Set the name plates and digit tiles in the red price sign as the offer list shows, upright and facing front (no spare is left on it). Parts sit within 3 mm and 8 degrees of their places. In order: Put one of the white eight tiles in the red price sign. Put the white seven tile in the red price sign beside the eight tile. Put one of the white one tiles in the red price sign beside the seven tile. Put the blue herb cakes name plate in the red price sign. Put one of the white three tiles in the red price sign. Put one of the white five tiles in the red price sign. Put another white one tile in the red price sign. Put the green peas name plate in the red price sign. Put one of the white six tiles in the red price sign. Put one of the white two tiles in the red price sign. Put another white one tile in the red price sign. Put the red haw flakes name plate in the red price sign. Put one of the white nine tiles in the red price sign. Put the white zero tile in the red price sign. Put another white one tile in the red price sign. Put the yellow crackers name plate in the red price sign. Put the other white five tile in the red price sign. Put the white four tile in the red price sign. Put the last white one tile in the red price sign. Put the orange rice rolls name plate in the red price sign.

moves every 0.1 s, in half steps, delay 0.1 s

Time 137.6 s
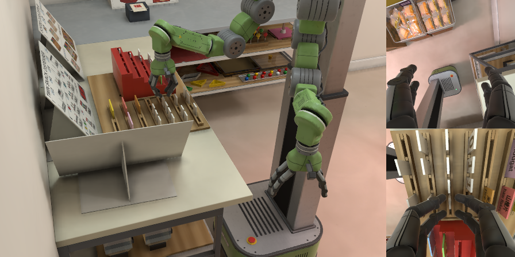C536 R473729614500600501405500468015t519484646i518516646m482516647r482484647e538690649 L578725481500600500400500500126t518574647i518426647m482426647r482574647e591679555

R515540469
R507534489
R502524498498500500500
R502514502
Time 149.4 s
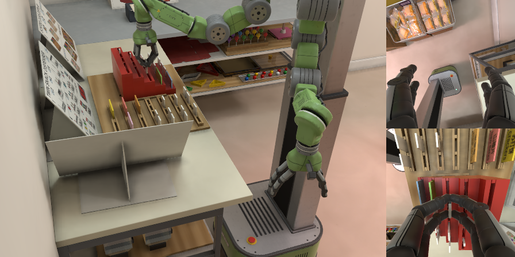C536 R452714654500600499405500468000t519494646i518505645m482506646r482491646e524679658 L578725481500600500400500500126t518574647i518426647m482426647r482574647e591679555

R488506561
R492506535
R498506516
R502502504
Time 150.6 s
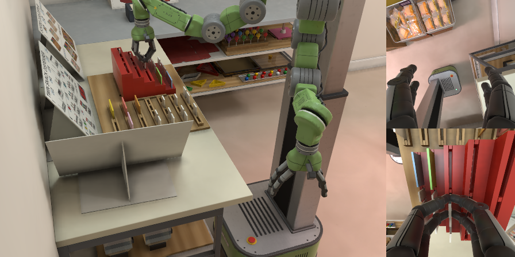C536 R449718667500600500406500465000t519494646i518505645m482506646r482491646e522681663 L578725481500600500400500500126t518574647i518426647m482426647r482574647e591679555

R502518502
hold
R502502500
hold
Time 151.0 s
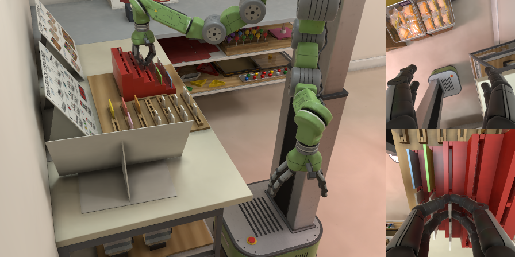C536 R449722668500600500406500465000t519494646i518505645m482506646r482491646e522682663 L578725481500600500400500500126t518574647i518426647m482426647r482574647e591679555

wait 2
Rr500515493
Rt500504497i500492496m500490495r500510495
Rt500496499i500503499m500501498r500501498
Rt500491501i500510501m500509500r500494500
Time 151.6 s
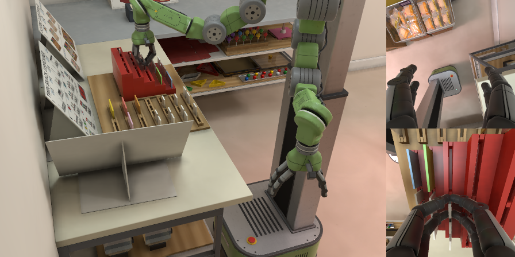C536 R449722668500600500406500465000t519494645i518505645m482507646r482490646e522682663 L578725481500600500400500500126t518574647i518426647m482426647r482574647e591679555

Rt499491502m500510501r500493501
Ri500509502m500509501r500493502
Ri500504501m500504501r500497501
Rt500499500m500501500
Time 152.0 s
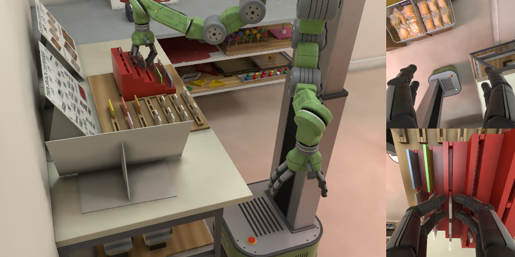C536 R449722668500600500406500465013t518485647i518514646m482515647r482485646e522682663 L578725481500600500400500500126t518574647i518426647m482426647r482574647e591679555

R502496500
R502490500m500499500
R502482500
R500468496
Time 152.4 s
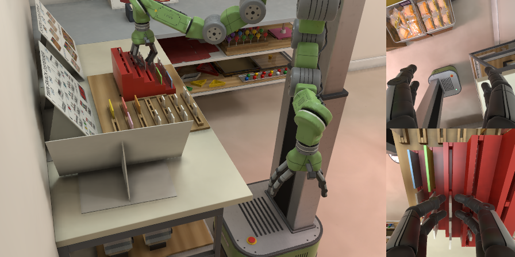C536 R449721667500600500406500465015t518484647i518516647m482516647r482484647e522682663 L578725481500600500400500500126t518574647i518426647m482426647r482574647e591679555

R499458488
R493458467
R487466444
R480476420500502500500
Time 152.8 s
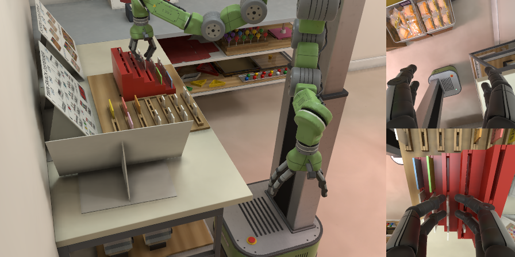C536 R448714663500600500406500465015t518484647i518516647m482516647r482484647e521678662 L578725481500600500400500500126t518574647i518426647m482426647r482574647e591679555

R478484403
R476488395
R476488397
R476494399498502502500
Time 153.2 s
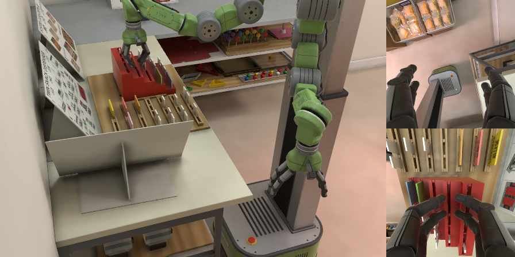C536 R443711643500600501406501466015t518484647i518516647m482516647r482484647e515675655 L578725481500600500400500500126t518574647i518426647m482426647r482574647e591679555

R478502403
R481524412
R482546420
R483566430498502502500
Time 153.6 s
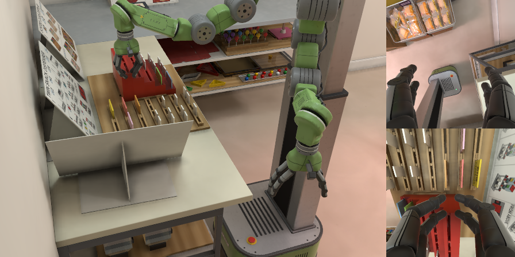C536 R438714623500600501406501466016t518484647i518516647m482516647r482484647e508674645 L578725481500600500400500500126t518574647i518426647m482426647r482574647e591679555

R486576438
R489576451
R493570465
R496558481
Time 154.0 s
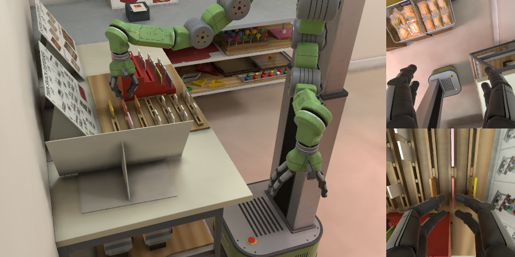C536 R434729611501600501406501467016t518484647i518516647m482516647r482484647e506675639 L578725481500600500400500500126t518574647i518426647m482426647r482574647e591679555

R501548494
R502532502
R502520504
R502510504
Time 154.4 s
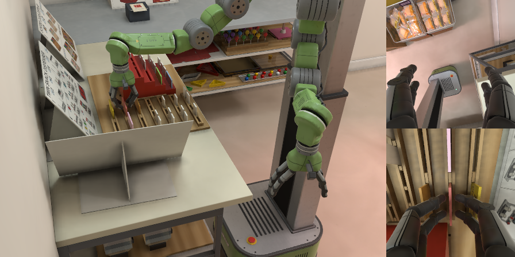C536 R434737609500600500406500467016t518484647i518516647m482516647r482484647e506675638 L578725481500600500400500500126t518574647i518426647m482426647r482574647e591679555

R502502502500500500500
R502500502
hold
Rt500503500i500497500m500497500r500503500
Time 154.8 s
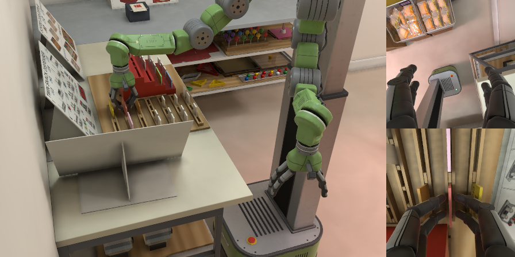C536 R434738609500600500406500467016t518484647i518516647m482516647r482484647e506675638 L578725481500600500400500500126t518574647i518426647m482426647r482574647e591679555

Rt500506500i500495500m500495500r500505500
Ri500495500m500495500r500505500
Rt500506500i500495500m500495500r500506500
Rt500506500i500495500m500495500r500506500
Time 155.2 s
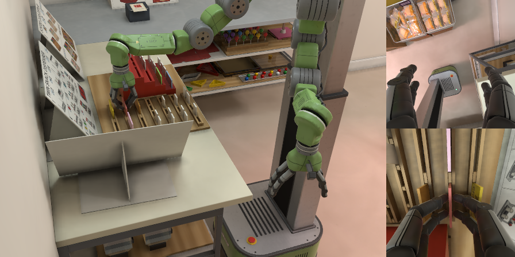C536 R434738609500600500406500467006t518489647i518511647m482512647r482488647e506675638 L578725481500600500400500500126t518574647i518426647m482426647r482574647e591679555

Rt500506500i500495500m500495500r500506500
Rt500502499i500498499m500498499r500503499
Rt500505497i500492496m500492496r500507496
Rt500509495i500485493m500486493r500512494
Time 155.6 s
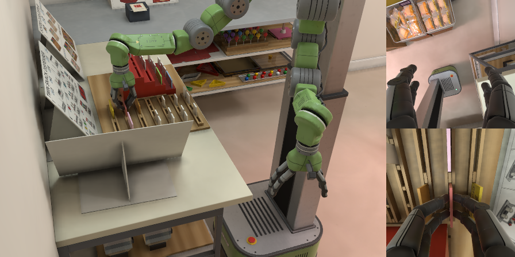C536 R434738609500600500406500467002t518492648i518510648m482510648r482492648e506675638 L578725481500600500400500500126t518574647i518426647m482426647r482574647e591679555

Rt500512494i500482491m500482491r500516492
R502496502m500483492
R502490502
R502480502
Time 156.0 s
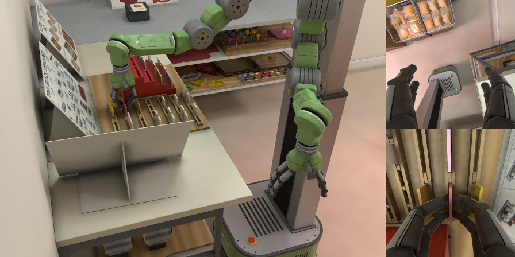C536 R434738609500600500406500467000t518493647i518508646m482508646r482492646e506675638 L578725481500600500400500500126t518574647i518426647m482426647r482574647e591679555

R502464502
R502448504
R505434511
R510424517
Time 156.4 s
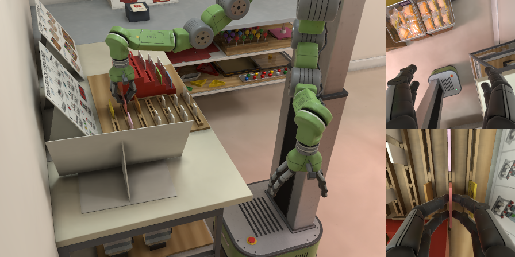C536 R434730609500600500406500467000t518493647i518508646m482508646r482492646e506675638 L578725481500600500400500500126t518574647i518426647m482426647r482574647e591679555

R515414528
R518406538
R520402544
R521408546
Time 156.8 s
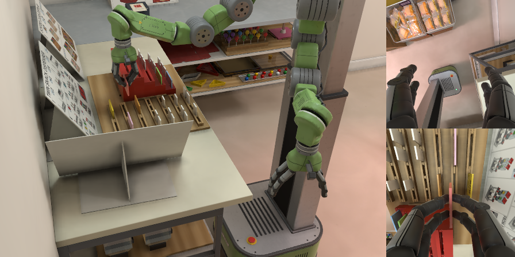C536 R437712615499600499406499467000t518493647i518508646m482508646r482492646e507674640 L578725481500600500400500500126t518574647i518426647m482426647r482574647e591679555

R527430555
R532460565
R540496580
R543524589
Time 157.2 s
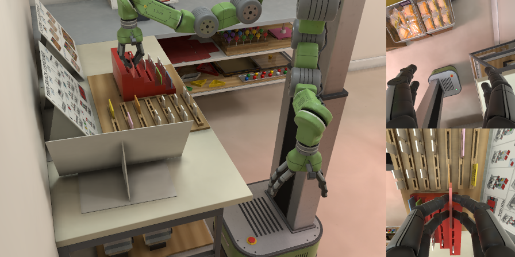C536 R442701625499600499406499467000t518493647i518508646m482508646r482492646e511667646 L578725481500600500400500500126t518574647i518426647m482426647r482574647e591679555

R545542593
R541548589
R536552578
R530552561
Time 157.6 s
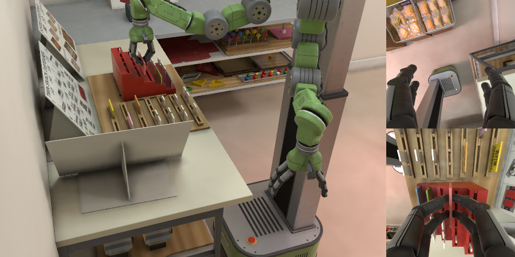C536 R451708644499600499406499467000t518493647i518508646m482508646r482492646e521673654 L578725481500600500400500500126t518574647i518426647m482426647r482574647e591679555

R520540538
R512524519
R505510509
hold
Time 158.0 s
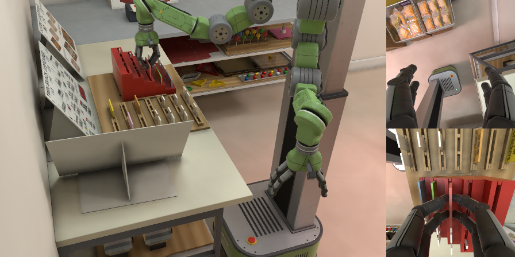C536 R455716651500600500406500467000t518493647i518508646m482508646r482492646e527679658 L578725481500600500400500500126t518574647i518426647m482426647r482574647e591679555

R502500502
hold
R502500500
R502504500
R502512500
R504522500e504508500
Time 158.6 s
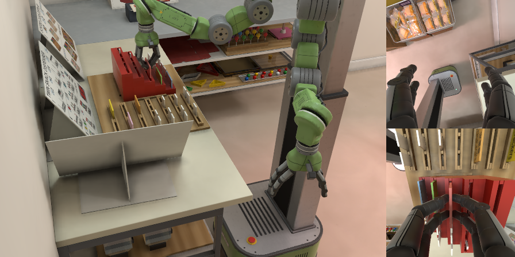C536 R455716652500600500406500467000t518493647i518508646m482508646r482492646e527680658 L578725481500600500400500500126t518574647i518426647m482426647r482574647e591679555

R502526500e508508501
R502524500
R502516500
R502508502m500485493
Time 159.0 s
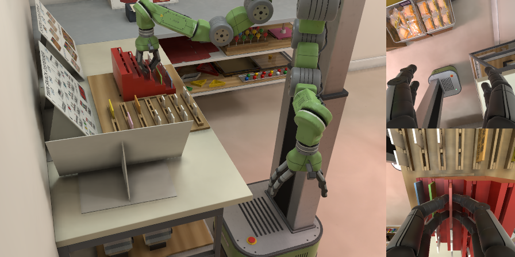C536 R455721651500600500406500467000t518493647i518508646m482508646r482492646e528681658 L578725481500600500400500500126t518574647i518426647m482426647r482574647e591679555

hold
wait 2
Rt500506498i500492497m500492497r500508497
Rt500501500i500499500m500499500r500501500
Rt500499500i500501500m500501500r500499500
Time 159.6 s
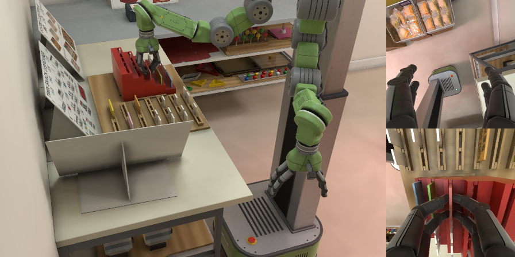C536 R455723651500600500406500467000t518493647i518509646m482508646r482492646e528682658 L578725481500600500400500500126t518574647i518426647m482426647r482574647e591679555

Rt500498500i500502500m500502500r500498500
Rt500498499i500502499m500502499r500498499
Rt500497499i500502499m500502499r500497499
Rt500494500i500506500m500506500r500494500
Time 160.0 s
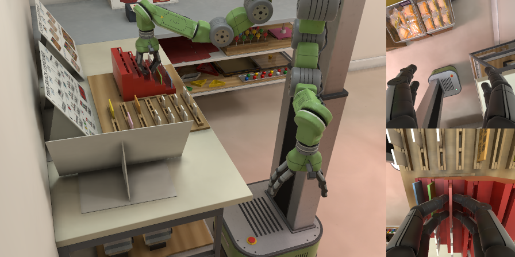C536 R455723651500600500406500467005t518490647i518511646m482511646r482490646e528682658 L578725481500600500400500500126t518574647i518426647m482426647r482574647e591679555

Ri500505500m500505500
hold
Ri500501500
R502494500
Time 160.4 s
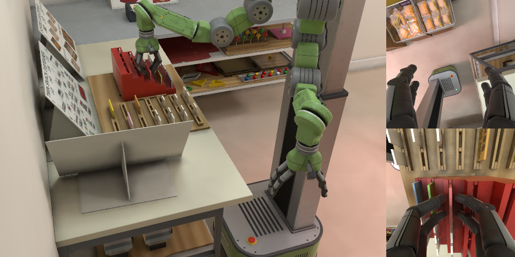C536 R455723651500600500406500467015t518484647i518516646m482515646r482484647e528682658 L578725481500600500400500500126t518574647i518426647m482426647r482574647e591679555

R502488500
R502474500
R502458500
R510454497
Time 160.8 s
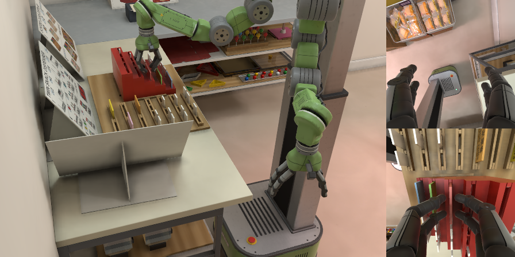C536 R455719651500600500406500467015t518484647i518516646m482516646r482484647e528681658 L578725481500600500400500500126t518574647i518426647m482426647r482574647e591679555

R523462490
R544484478
R564506466
R579524456
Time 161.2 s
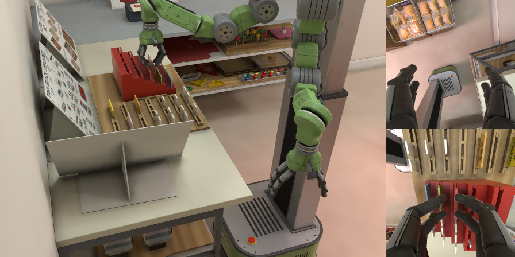C536 R461713648500600500406500467015t518484647i518516646m482516646r482484647e531677657 L578725481500600500400500500126t518574647i518426647m482426647r482574647e591679555

R587534451
R592538449
R592540449
R589540451
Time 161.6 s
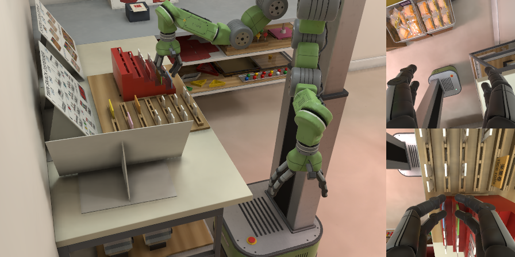C536 R478720638499600500406499467015t518484647i518516646m482516646r482484647e546684657 L579725481500600500400500500126t518574647i518426647m482426647r482574647e591679555

R585540454
R572540463
R551544473
R530544483
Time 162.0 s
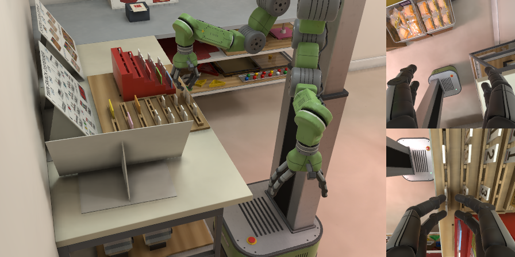C536 R494728629499600500406500467015t518484647i518516646m482516646r482484647e559690660 L579725481500600500400500500126t518574647i518426647m482426647r482574647e591679555

R513544493
R504536500
R502526502
R502514500
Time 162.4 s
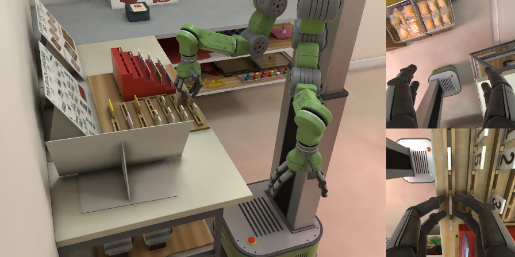C536 R497736627500600500406500467015t518484647i518516646m482516646r482484647e562695661 L578725481500600500400500500126t518574647i518426647m482426647r482574647e591679555

Re511464507
hold
hold
Rt500506500i500496501m500496501r500505500
hold
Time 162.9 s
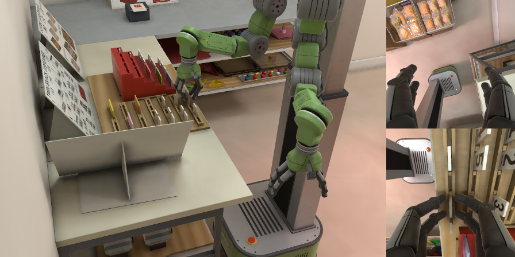C536 R497738627500600500406500467015t518484647i518516646m482516646r482484647e563695661 L579725481500600500400500500126t518574647i518426647m482426647r482574647e591679555

Rt500506500i500495500m500496500r500505500
Rt500506500i500494500m500494500r500505500
R502500502t500506500i500494500m500494500r500505500
Ri500494500r500505500
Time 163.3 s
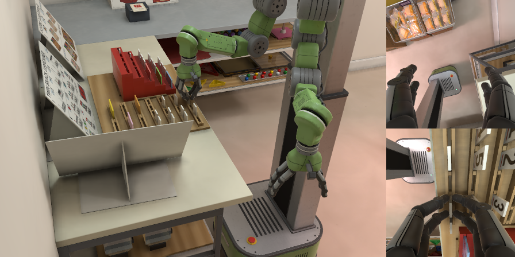C536 R497738627500600500406500467002t518492647i518510647m482511647r482490647e563695661 L578725481500600500400500500126t518574647i518426647m482426647r482574647e591679555

R502496502t500502499i500498499m500498499r500502499
R500488502t500505497i500493496m500492496r500508496
R500472502t500509495i500487493m500486493r500514493
R502456502t500511494i500484491m500482491r500517491
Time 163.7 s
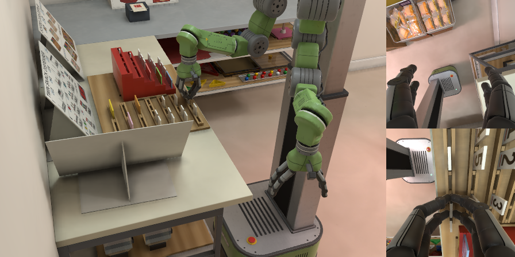C536 R497736627500600500406500467000t518495646i518507646m482509647r482492647e562695661 L578725481500600500400500500126t518574647i518426647m482426647r482574647e591679555

R502446502i500484492m500483492
R500440502r500516492
R491442509
R478446522
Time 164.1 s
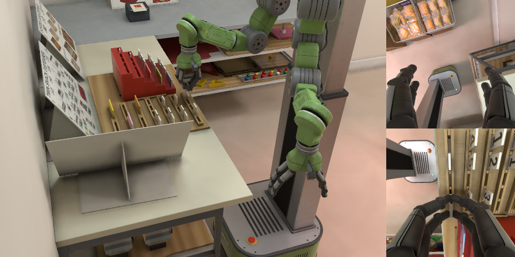C536 R496725627500600500406500467000t518496646i518507646m482508646r482492646e561691660 L578725481500600500400500500126t518574647i518426647m482426647r482574647e591679555

R458456542
R438464558
R427470569
R420472572
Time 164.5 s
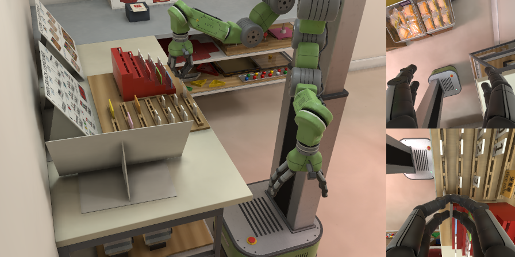C536 R487716636500600500406500467000t518496646i518507646m482508646r482492646e556683659 L579725481500600500400500500126t518574647i518426647m482426647r482574647e591679555

R420472574
R418472574
R420472574
R420470576
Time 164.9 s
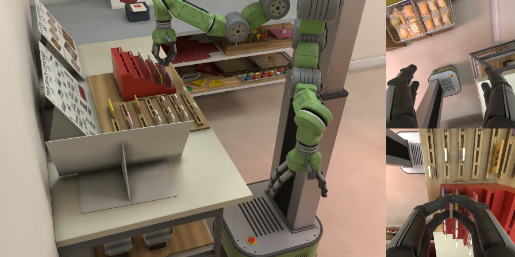C536 R470711651501600499406501467000t518496646i518507646m482508646r482492646e543677658 L578725481500600500400500500126t518574647i518426647m482426647r482574647e591679555

R420472576
R420474574
R418474574
R418476574
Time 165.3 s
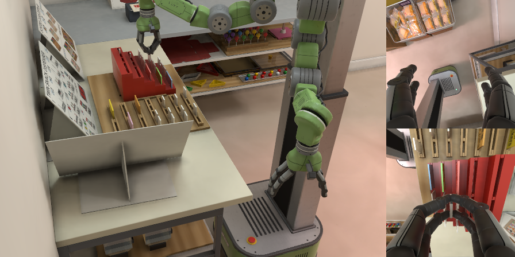C536 R453706666501600499406501467000t518496646i518507646m482508646r482492646e527670662 L578725481500600500400500500126t518574647i518426647m482426647r482574647e591679555

R420478574
R420482572
R431490563
R447502549
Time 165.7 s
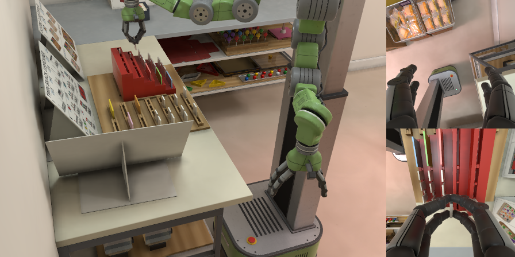C536 R437702681501600499406501467000t518496646i518507646m482508646r482492646e510664669 L578725481500600500400500500126t518574647i518426647m482426647r482574647e591679555

R467518531
R484530515
R498532502
R502526498
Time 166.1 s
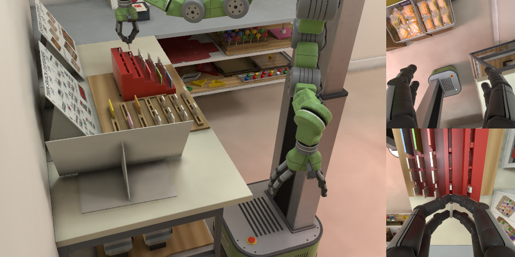C536 R430706687501600500406501467000t518496646i518507646m482508646r482492646e503664673 L578725481500600500400500500126t518574647i518426647m482426647r482574647e591679555

R502516498
hold
hold
hold
hold
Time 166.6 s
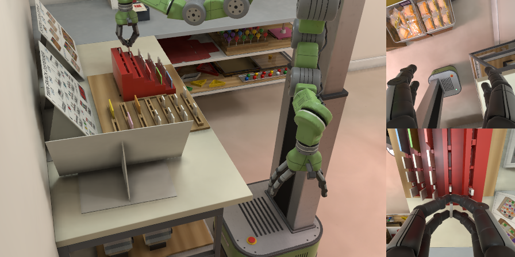C536 R430709687500600500406500467000t518496646i518507646m482508646r482492646e503666672 L578725481500600500400500500126t518574647i518426647m482426647r482574647e591679555

hold
hold
Re511460495
R502498498
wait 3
R504504500
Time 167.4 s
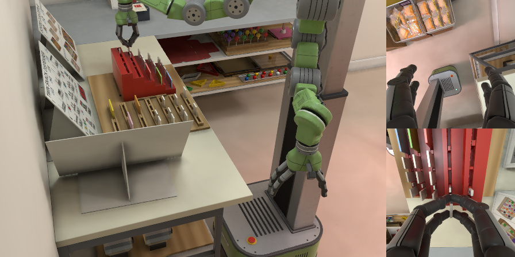C536 R430709687500600500406500467000t518496646i518507646m482508646r482492646e503666672 L578725481500600500400500500126t518574647i518426647m482426647r482574647e591679555

R506510503
R504520500
R502524500
R502524500
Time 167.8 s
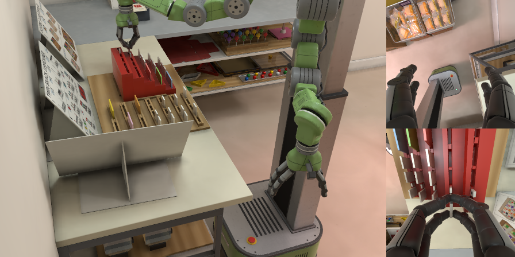C536 R431712687500600500406500467000t518496646i518507646m482508646r482492646e504668672 L578725481500600500400500500126t518574647i518426647m482426647r482574647e591679555

R504516500
R504508500
hold
hold
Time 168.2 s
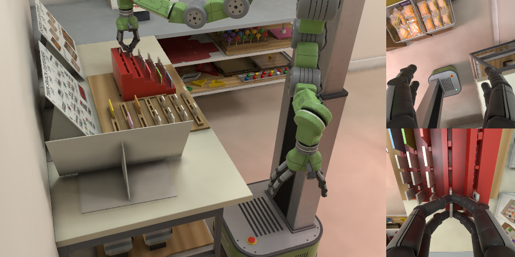C536 R431715687500600500406500467000t518496646i518507646m482508646r482492646e505669672 L578725481500600500400500500126t518574647i518426647m482426647r482574647e591679555

R502498500
Ri500485493m500484492
Rt500505497i500490495m500489495r500510495
Rt500496500i500501499m500500499r500500499
